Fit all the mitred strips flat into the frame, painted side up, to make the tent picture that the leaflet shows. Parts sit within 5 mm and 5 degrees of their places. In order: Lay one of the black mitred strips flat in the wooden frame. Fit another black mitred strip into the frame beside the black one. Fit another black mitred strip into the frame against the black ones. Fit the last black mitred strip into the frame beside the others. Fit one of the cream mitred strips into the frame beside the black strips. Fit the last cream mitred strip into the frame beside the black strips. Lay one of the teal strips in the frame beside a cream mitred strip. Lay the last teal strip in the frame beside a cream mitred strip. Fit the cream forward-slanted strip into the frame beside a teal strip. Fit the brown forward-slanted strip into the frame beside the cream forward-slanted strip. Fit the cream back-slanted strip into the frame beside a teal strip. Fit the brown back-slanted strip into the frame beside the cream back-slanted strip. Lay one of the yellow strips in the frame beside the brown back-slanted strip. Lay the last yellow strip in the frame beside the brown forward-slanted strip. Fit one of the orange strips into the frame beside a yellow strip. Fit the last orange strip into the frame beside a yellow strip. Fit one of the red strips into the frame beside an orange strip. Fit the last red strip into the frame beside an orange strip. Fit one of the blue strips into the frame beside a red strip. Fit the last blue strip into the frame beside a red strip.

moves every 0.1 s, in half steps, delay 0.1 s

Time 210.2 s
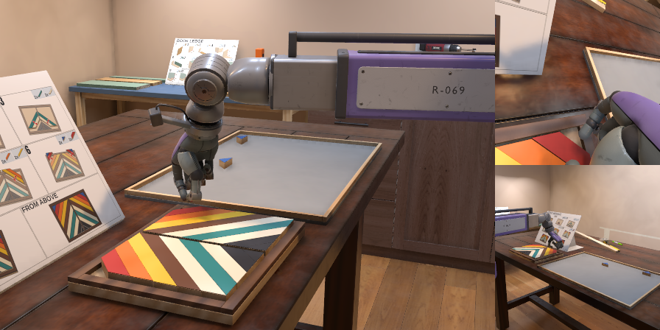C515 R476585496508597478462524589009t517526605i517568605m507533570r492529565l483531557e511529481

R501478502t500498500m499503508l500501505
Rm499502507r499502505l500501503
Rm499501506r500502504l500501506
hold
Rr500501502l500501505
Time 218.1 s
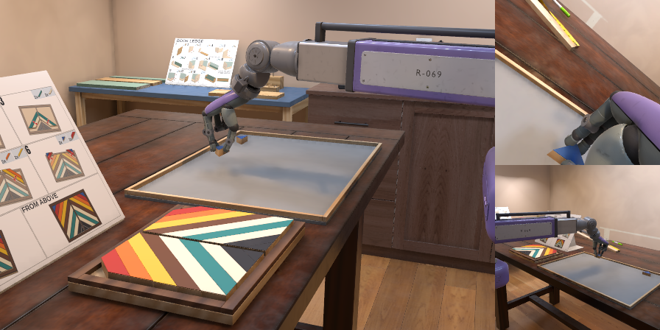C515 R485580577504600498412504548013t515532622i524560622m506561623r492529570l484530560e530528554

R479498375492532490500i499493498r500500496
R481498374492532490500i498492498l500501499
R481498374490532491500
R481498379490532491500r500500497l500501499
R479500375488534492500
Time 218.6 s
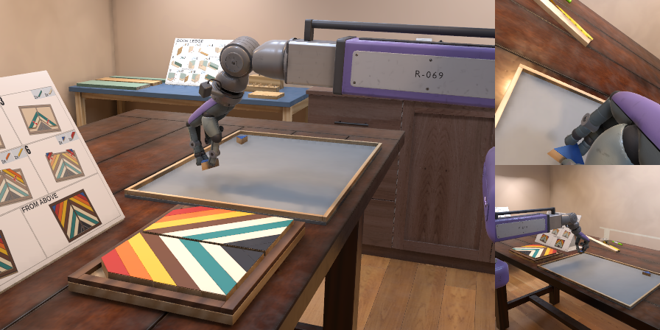C515 R480579545510599490430514570012t515533622i524561623m505560623r492529566l483531557e521526525

R482502376488534492500
R481504381489532494500
R484506393489528494500
R486508409490522495500
R491508433492518497500
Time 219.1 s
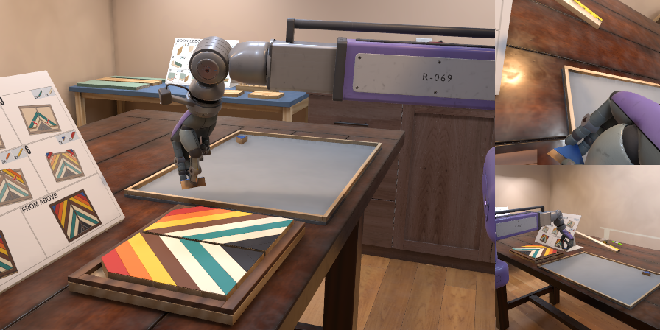C515 R475580517511597480451523584012t515533622i524561623m505560623r492529564l483531556e510525501

R495508453495512498500
R497504475497506497500
R499502492497502499500
hold
hold
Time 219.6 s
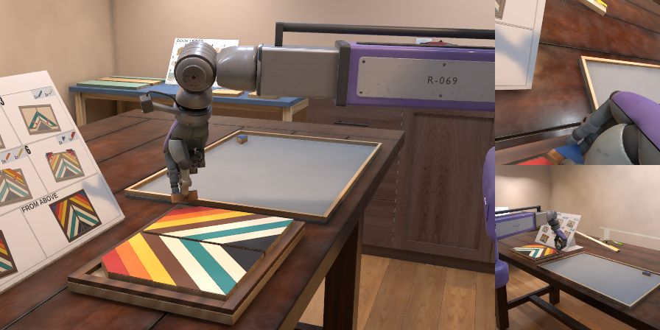C515 R472582503511596474462528588012t515533622i524561623m505560623r492529564l483531556e506526492

hold
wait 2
R503496503
hold
R503498503
hold
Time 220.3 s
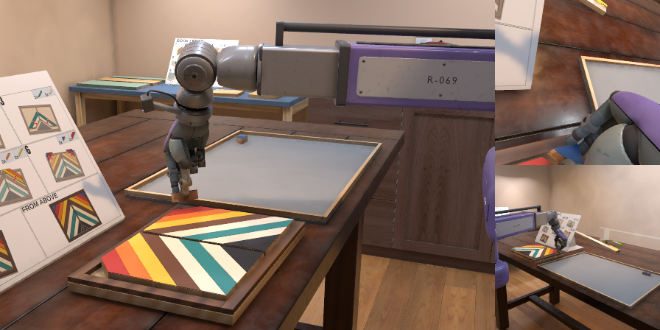C515 R473582504511596474461528588012t515533622i524561623m505560623r492529564l483531556e506526493

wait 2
R503506501
R503514501501498502500t500513496
R504516499
R504510499
R504506499
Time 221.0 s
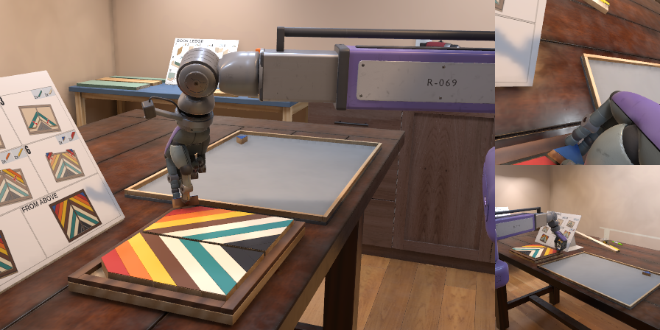C515 R473585503511596475460528588013t515533622i523560622m505560623r492529564l483531556e507528493

R502506499
hold
R503504501
hold
hold
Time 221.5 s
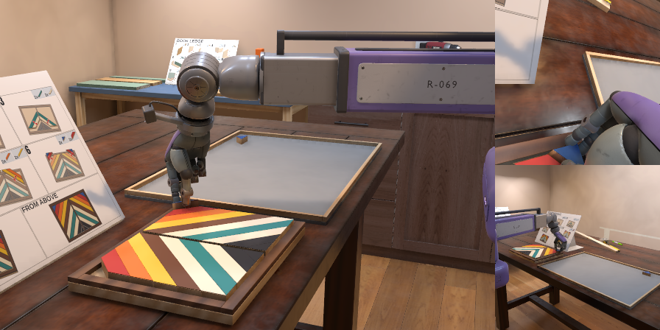C515 R473586503511596475460528588013t515533622i523560622m505560623r492529564l483531556e507530492

hold
Rt500511497i499494499m500494498
Rt500504499i500498500m500498499
Rt500499500i500501500m500501500r500500501
Rr500500501
Rt500499500i500501501m500501500r500500499
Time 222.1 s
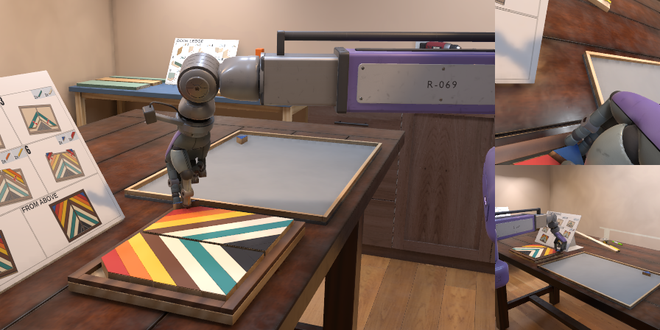C515 R473586503511596475460528588014t515532623i524561623m505561623r492529564l483531556e507530492

Ri500501500m500501499r500500499
Rt500498499i500504500m500503499
Rt500494499i499507500m500508500r500500503l500499504
Rt500491499i500510500m500510500l500500504
Rt500490500i500511500m501511501r499501509l499500507
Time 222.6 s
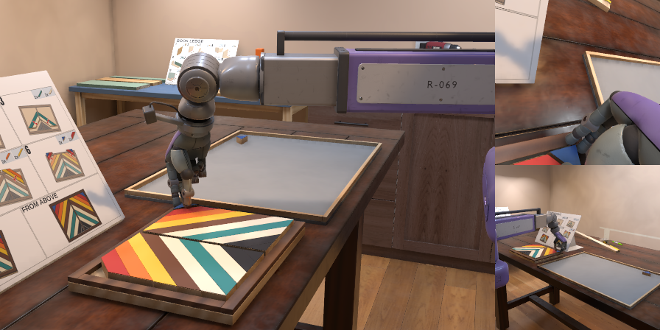C515 R473586503511596475460528588021t514529622i524565623m505565622r493529565l483531557e507530492

Rt501491500i500512499m501512500l500500507
R501500502i500514499m501511500r499501505l500501508
Ri501513499m501511500r499502506l500501506
Rm501509501r500501503l500501502
R501502502500500500500t500499500i501508500m501507501r500501503l500501502
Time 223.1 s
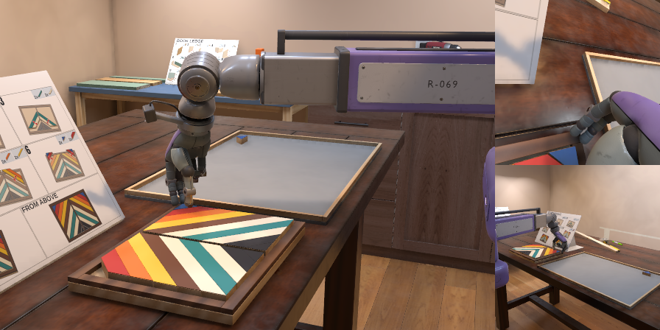C515 R473586503511596475460527588044t515518622i523577622m506577622r492530574l482531566e507530492

R501494502i500501500l500501502
R501484502i500495501m500507502l500501503
R501474502i500494501
R502470506m499497500
R505474519501498502500i500498500m500494499
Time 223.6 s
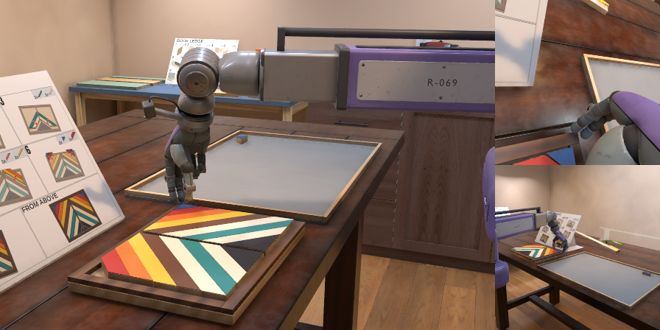C515 R473583503511596475460527588052t515516622i524581623m507585623r491531578l482532570e507528492

R508484538501494502500
R512490560503492501500m500497500
R514492580503488501500
R518494602505486502500
R520496619506482504500
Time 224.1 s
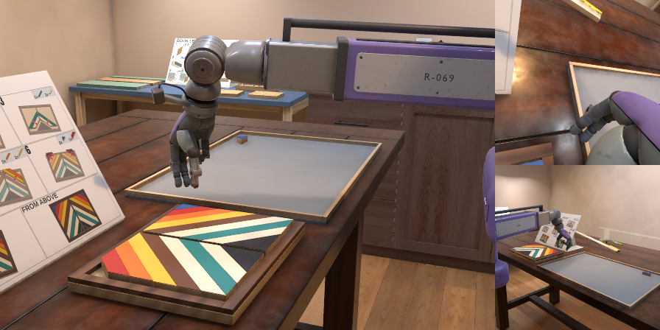C515 R474580512511597476457526586048t515516622i524579623m507579623r491531578l482533570e510525501

R522498629506482504500
R522498633508482503500
R521498631508482503500
R524498632508480503500
R523500631507480506500
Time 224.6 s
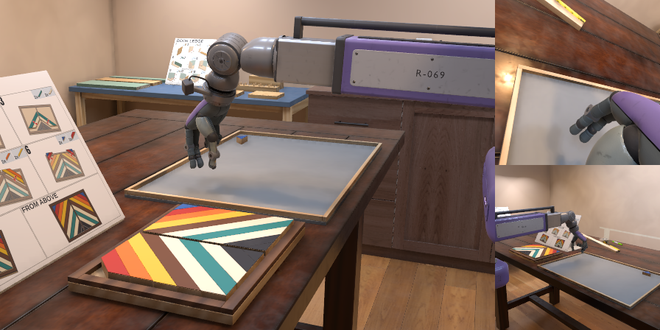C515 R480579546512598483442520579047t515516622i524579623m506579623r491531578l482533570e517525526

R524500632507482506500
R523498631507482506500
R522498629506482504500
R523498631507482506500
R523500631507482506500
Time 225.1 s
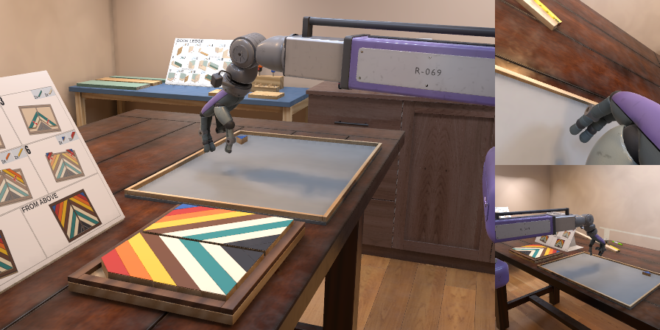C515 R485579578510599489429515569047t515516622i524579623m506579623r491531578l482533570e524526553

R523500631505482507500
R522498629504482505500
R523498631505482507500
R522498629507480506500
R523498631507482506500
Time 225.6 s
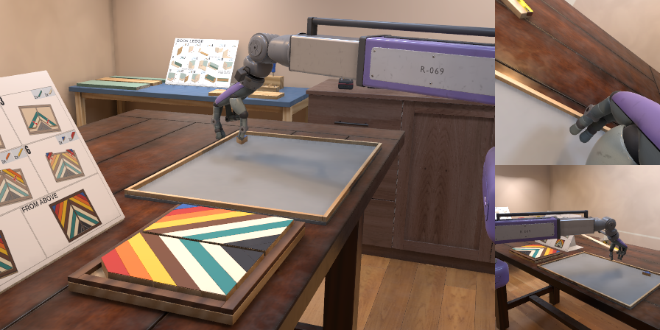C515 R491579611507600494418509556047t515516622i524579623m506579623r491531578l482533570e530527584

R523498631505482507500
R523502631505482507500
R523508626503482507500
R520514612504484505500
R517520592504486505500
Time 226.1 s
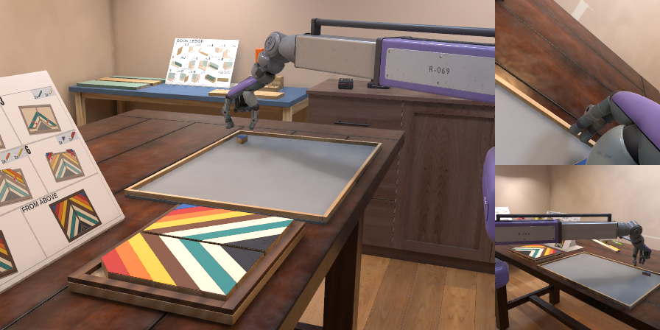C515 R496580644502600498409503542047t515516622i524579623m506579623r491531578l482533570e536529616

R513520568501490504500
R510518548501494504500
R506510526
R503502507
hold
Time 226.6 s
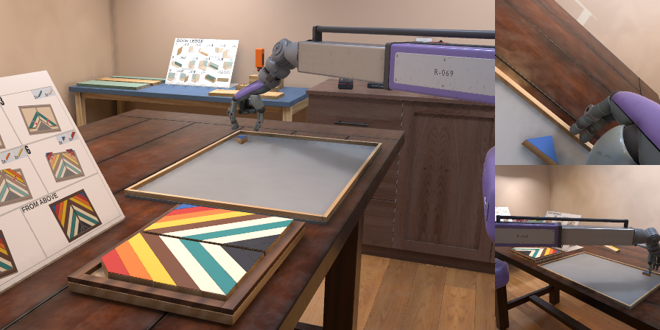C515 R499585661499600500406499535047t515516622i524579623m506579623r491531578l482533570e540534633

hold
hold
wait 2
R500498496
hold
hold
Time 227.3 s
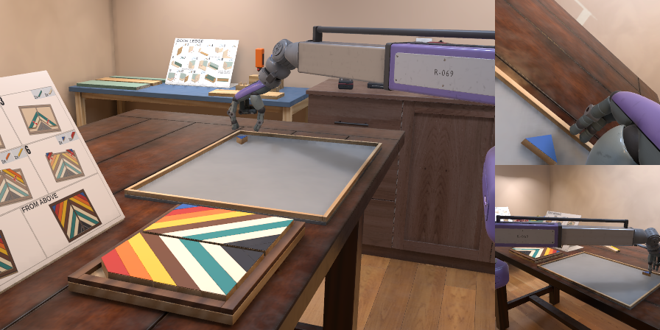C515 R499585661499600500406499535047t515516622i524579623m506579623r491531578l482533570e540534633

hold
R493506483i500498500m500498500
R488514468t500503500i500495500m500495500
R486518463m500495500
R491518471t500503500i500495500m500495500
R495514482t500502500i500496500m500495500
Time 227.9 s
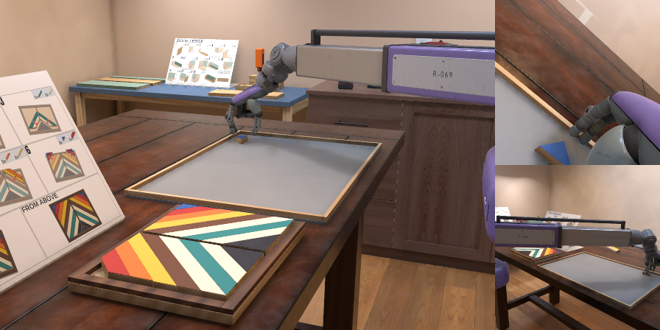C515 R497588656499600500406499535042t515518622i524575623m506575623r491531578l482533570e538536628

R498510490t500503500i500496500m500495500
Rt500504500i500496500m500495500
Rt500504500i500496500m500495500
R502498499t499504500i500496500m500495500
Rt499504500i500496500m500495500
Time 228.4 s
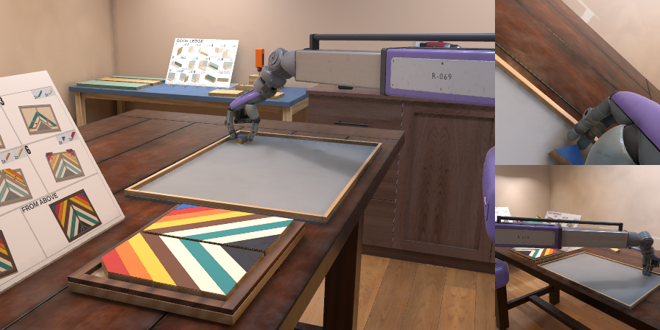C515 R496590654499600500406499535032t516522622i524569623m506568623r491531578l482533570e537539626

Rt500504500i500496500m500495500
Rt500504500i500496500m500495500
R500490500t500505500i500496500m500495500
R500480500t500505500i500496499m500495500
R501468497t500505500i500496499m500495500
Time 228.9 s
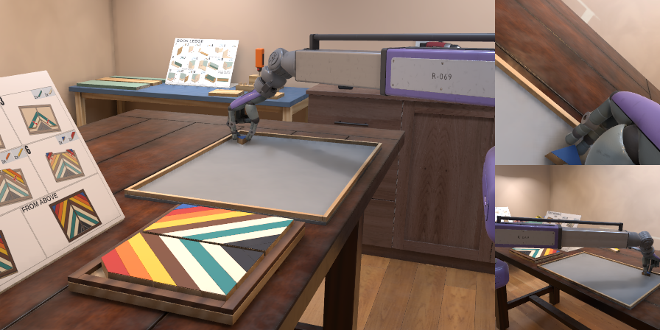C515 R496590654499600500406499535020t515527622i524563623m506561623r491531578l482533570e537538626

R501462497t500505500m500495500
R501456497t500505500i500499500m500495500
R502454499t500505500m500496500
R502466499t500505500
Rt500505500
